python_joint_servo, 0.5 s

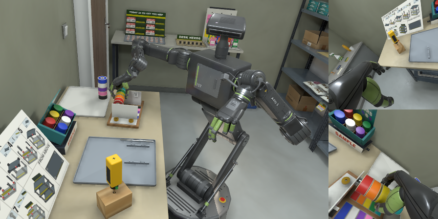R joints 93 77 -93 132 54 -95 98, 401 -354 960, 0 1 -100, 71 -70 -1, 48, tips 15 12 124, 24 76 126, 7 76 125, -10 43 56, -22 42 51. L joints 70 64 -30 114 72 -103 36, 449 332 1123, 1 -1 -100, -100 0 -1, 74, tips 15 -2 124, 24 -91 125, 7 -91 125, -10 -40 66, -21 -39 59. Torso joints 396. Base. Camera 1167 717 1652, -63 -59 -50, -72 69 9
right.servo_j([1.623, 1.343, -1.617, 2.309, 0.948, -1.661, 1.716])
right.gripper.move(0.048)
right.move_thumb(0.015, 0.012, 0.124)
right.move_index(0.024, 0.076, 0.126)
right.move_middle(0.007, 0.076, 0.125)
right.move_ring(-0.010, 0.043, 0.056)
right.move_little(-0.022, 0.042, 0.051)
left.servo_j([1.224, 1.117, -0.523, 1.992, 1.258, -1.798, 0.627])
left.gripper.move(0.074)
left.move_thumb(0.015, -0.002, 0.124)
left.move_index(0.024, -0.091, 0.125)
left.move_middle(0.007, -0.091, 0.125)
left.move_ring(-0.010, -0.040, 0.066)
left.move_little(-0.021, -0.039, 0.059)
torso.move(0.396)
base.move(0.000, 0.000, 0.000)

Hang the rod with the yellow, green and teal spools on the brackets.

right.servo_j([1.592, 1.358, -1.630, 2.313, 0.911, -1.620, 1.733])
right.gripper.move(0.034)
right.move_thumb(0.016, 0.038, 0.120)
right.move_index(0.023, 0.063, 0.123)
right.move_middle(0.006, 0.063, 0.121)
right.move_ring(-0.010, 0.042, 0.056)
left.move_thumb(0.015, -0.003, 0.124)
left.move_middle(0.006, -0.092, 0.125)
left.move_little(-0.021, -0.039, 0.060)
